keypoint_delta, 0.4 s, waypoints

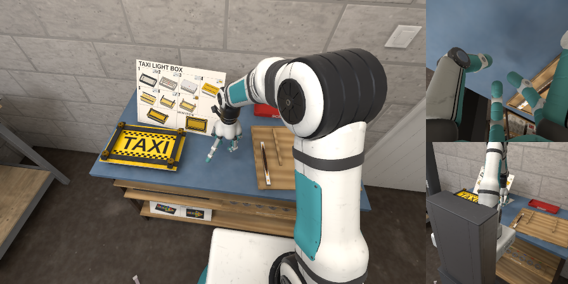R 56 691 508, -1 100 0, 92 1 -38, 32, tips 0 -24 146, 112 -36 130, 14 19 146, -14 19 146, -109 -35 133. Base. Head 8 53. Camera 796, 0 80 60, 100 0 0

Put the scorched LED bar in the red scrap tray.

R651520467501502481518498518t500500500i500500501m500500500r500500500l497499497 B500500500 E500500
